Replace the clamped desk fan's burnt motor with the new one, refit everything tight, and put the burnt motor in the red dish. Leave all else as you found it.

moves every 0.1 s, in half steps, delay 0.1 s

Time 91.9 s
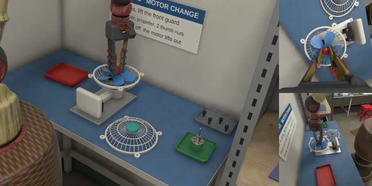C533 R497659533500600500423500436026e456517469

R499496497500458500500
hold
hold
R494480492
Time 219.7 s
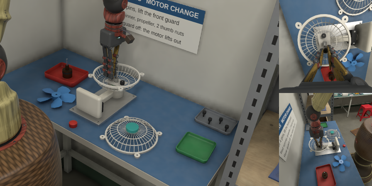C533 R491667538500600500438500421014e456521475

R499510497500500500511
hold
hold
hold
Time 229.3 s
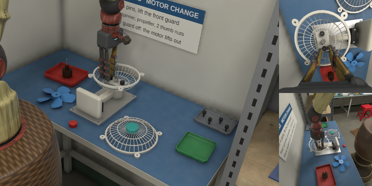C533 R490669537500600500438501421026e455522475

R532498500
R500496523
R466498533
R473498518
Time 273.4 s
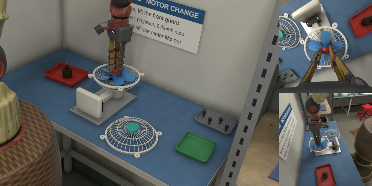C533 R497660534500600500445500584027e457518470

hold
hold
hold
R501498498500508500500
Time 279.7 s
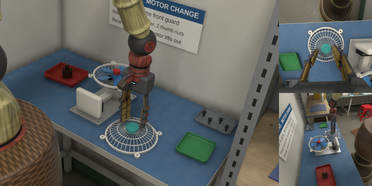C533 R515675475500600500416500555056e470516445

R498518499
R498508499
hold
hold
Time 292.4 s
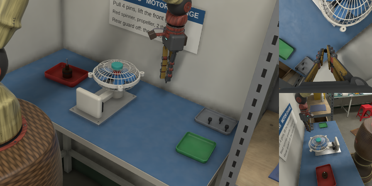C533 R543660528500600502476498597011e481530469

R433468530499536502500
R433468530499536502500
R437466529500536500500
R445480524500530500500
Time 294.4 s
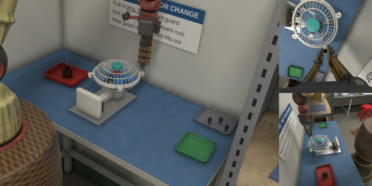C533 R521654539500600502517498598011e468522471

R500520494504500499500
R498524493
R499518496
R499508497
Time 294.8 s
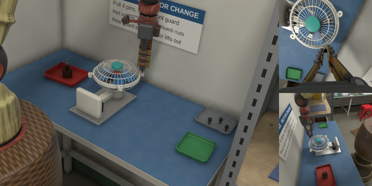C533 R521657538500600504517496598011e468524471

R499502497
hold
hold
R499510497
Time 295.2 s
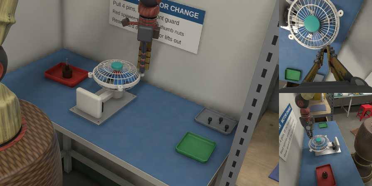C533 R521659538501600504517496598011e469524472

R499520497
R499526497
R499528497
R499526497
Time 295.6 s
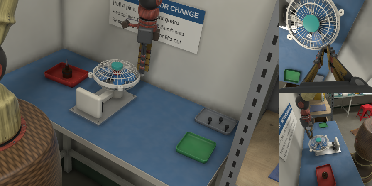C533 R521660538501600504517496598011e469525473

hold
hold
R499510497
R499496497
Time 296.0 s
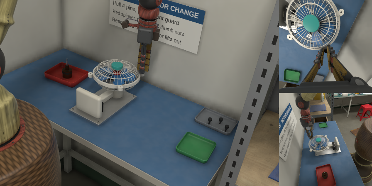C533 R521660538501600504517496598011e470526473

R497494497
hold
hold
R499494497503500499511
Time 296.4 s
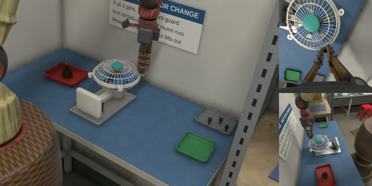C533 R521660538500600503517497598011e469525473

hold
hold
hold
hold
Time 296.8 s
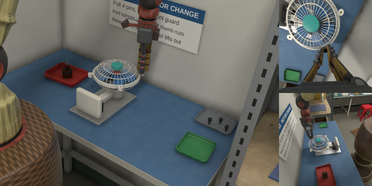C533 R521660539501600504517496598016e469525472

R499496496
R501484496
R501462496
R515454488500494500500
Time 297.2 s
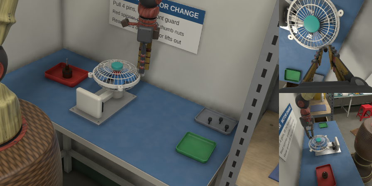C533 R521658538501600504517496598022e469524472

R536466474500482500500
R557490462499470502500
R570512456499464502500
R573524453500462500500
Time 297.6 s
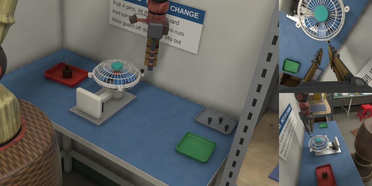C533 R530653533500600504501496600022e471522468

R572526451499462497500
R572524451499462497500
R571524452501462498500
R573526453501462498500
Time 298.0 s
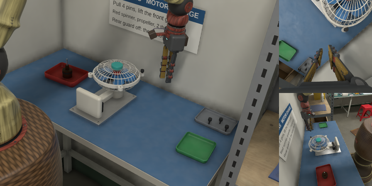C533 R546660523499600503473496596022e481528466

R573526453499462497500
R573526453498462499500
R573526453501462498500
R571526452501462498500
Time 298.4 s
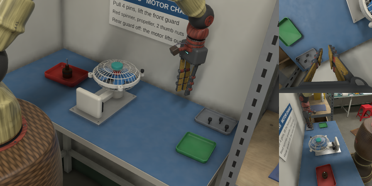C533 R563666513498600502447497585022e491535463

R571524452499462497500
R571524454499462497500
R568526456501462498500
R559526463501468498500
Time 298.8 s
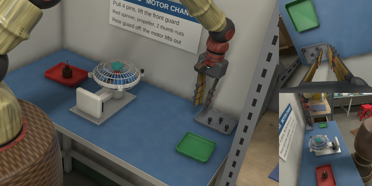C533 R579672503498600502425497566022e502544460

R539526473499478497500
R517520487499490497500
R503506497
R498496499501500498500
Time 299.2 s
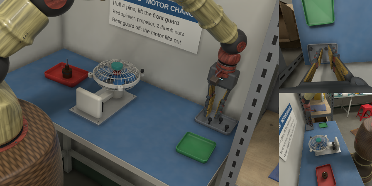C533 R586678498498600501416497555022e508552457

hold
hold
hold
hold
hold
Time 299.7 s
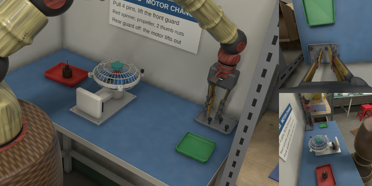C533 R587678498498600501416498555022e508552457

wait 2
R496496501
R495496502
R495496502
hold
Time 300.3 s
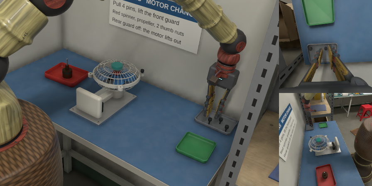C533 R586678499498600501416498555022e508551457

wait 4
R496508499
R494520498
R494524498
R497516501
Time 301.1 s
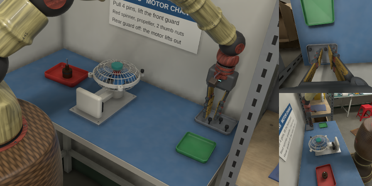C533 R586680498498600501416498555022e508553458

R496508501
hold
R496496499
R498496499500500500478
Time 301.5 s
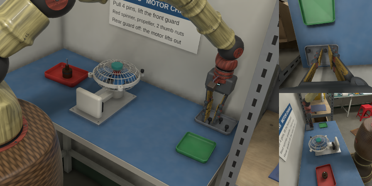C533 R586683499498600501416498555022e509554458

R498496499
hold
hold
hold
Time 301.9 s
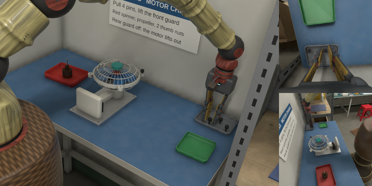C533 R586683499498600501416498555019e509555458

hold
hold
hold
hold
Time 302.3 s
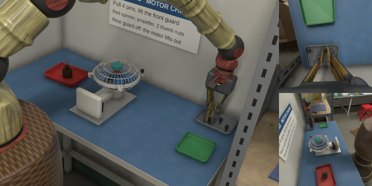C533 R586683498498600501416498555011e509554458

hold
R496492501
R491474501
R480454504
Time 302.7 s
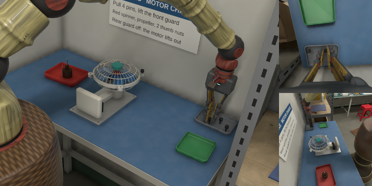C533 R586683499498600501416498555011e509554458

R451444513500504500500
R419448521500508500500
R402452526498510499500
R399454525497510501500
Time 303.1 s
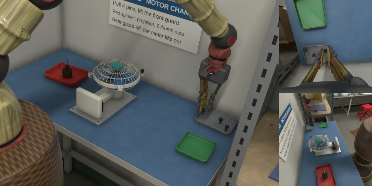C533 R576673501499600502418498557011e501543458

R401456525499510502500
R401458525501510503500
R400456527499510502500
R398456527499510502500
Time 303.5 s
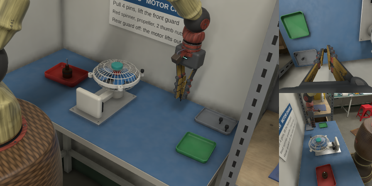C533 R555664507500600502423499563011e487529459

R398454527499510502500
R399456525499510502500
R399456525499510502500
R401458525501510503500
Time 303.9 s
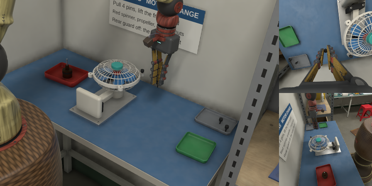C533 R532655513500600501428499569011e472518459

R401458525501510503500
R399462525499512502500
R396470526499512502500
R395480528501510503500
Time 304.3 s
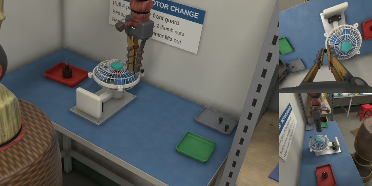C533 R510647518500600502434499575011e458510456

R394490527501510503500
R394498525499512502500
R398510527499510502500
R409524524501510503500
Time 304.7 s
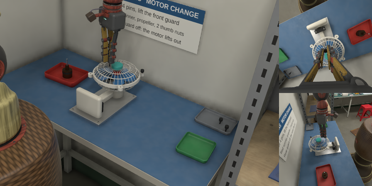C533 R487645525500600501440499580011e446507456

R438536515
R466538507501504503500
R489524502
R498506499
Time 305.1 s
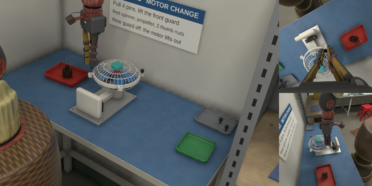C533 R473652528500600501444499583011e443509460

hold
hold
hold
hold
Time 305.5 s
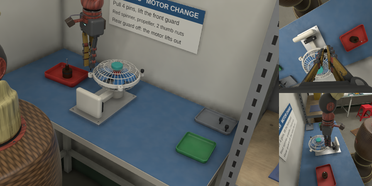C533 R473653529499600502444498583011e443509461

R503498499
R503498497
hold
R501496496
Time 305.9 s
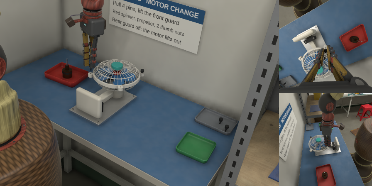C533 R473654529499600502444498583011e443509461

hold
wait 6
R499496496
hold
hold
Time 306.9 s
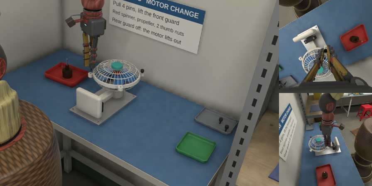C533 R473654529499600502444498583011e443509461

hold
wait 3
R499510497501500503500
R496522499
R498524499501500503500
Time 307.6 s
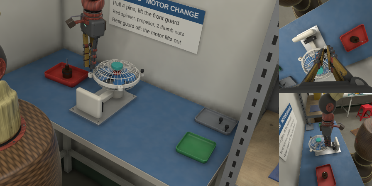C533 R473655528498600502444497583011e443510461

R498516499
R499508496
hold
hold
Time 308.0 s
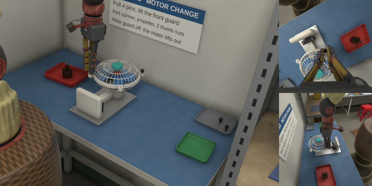C533 R473658529498600502444497583011e445512464

R499514497500500500500
R499524497
R499526497
R499530497
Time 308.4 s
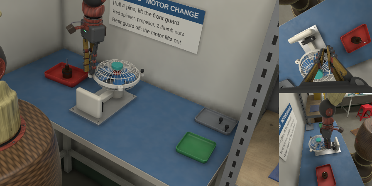C533 R473660529498600502444497583011e445512465

R499526497
hold
hold
R499510497
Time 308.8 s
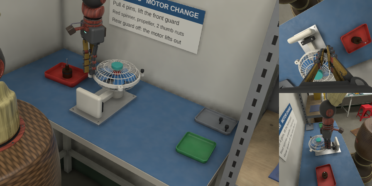C533 R473660529498600503444497583011e445513466

R499498497
R499494497
hold
hold
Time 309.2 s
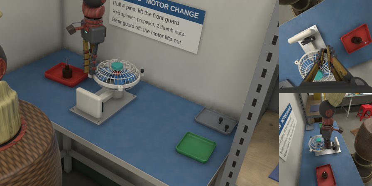C533 R473660529498600502444497583011e445513465

R499494497502500501511
hold
hold
hold
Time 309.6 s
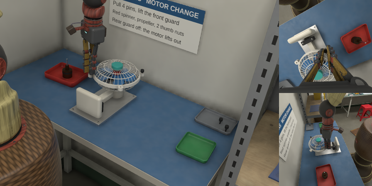C533 R473660529498600502444497583011e445513465

hold
R499496496
R499484496
R501462496
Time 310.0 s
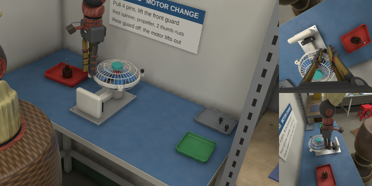C533 R473660529497600502444497583022e445512464

R517446493500498500500
R545442486500496500500
R574454481500494500500
R596472478500492500500
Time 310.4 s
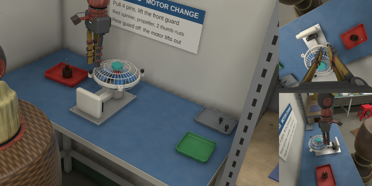C533 R479649527498600503443496582022e444508459

R606488473498490499500
R609496472499490497500
R606502473501490498500
R603510470501490498500
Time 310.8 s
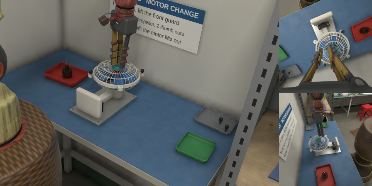C533 R502647522497600502437496578022e453509457

R605516472499490497500
R605524472499490497500
R604530474501490498500
R604532474501490498500
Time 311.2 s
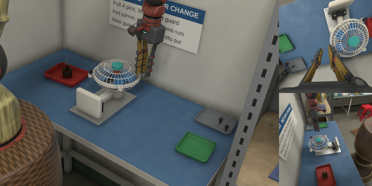C533 R525652517497600502431496573022e466515459

R602532473499490496500
R602532473499490496500
R602532473501490498500
R602532473501490498500
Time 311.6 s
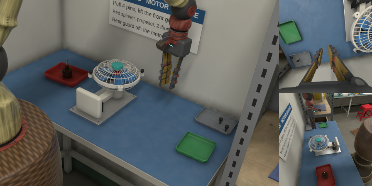C533 R547659511497600502426497567022e480524460

R602532473501490498500
R602532473501490496500
R601532475499490496500
R599532475499490497500
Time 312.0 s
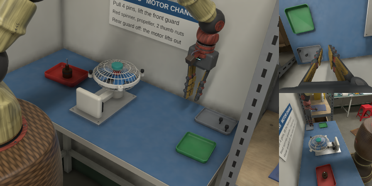C533 R570667506497600502421497561022e495537459

R599530477501490498500
R596530478501492496500
R578528482501494496500
R548528489499496497500
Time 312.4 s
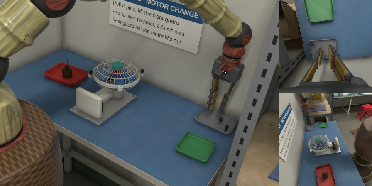C533 R591674501497600501417497556022e509552458

R523522495499498497500
R506508500
hold
hold
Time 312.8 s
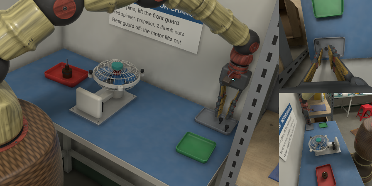C533 R597678499498600501416498555022e513560458

hold
hold
hold
R495496502
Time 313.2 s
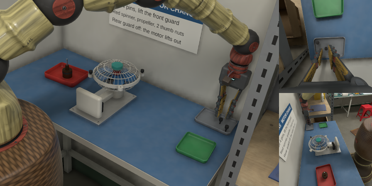C533 R597678499498600501416498555022e513560458

R494496504
R495496502
hold
hold
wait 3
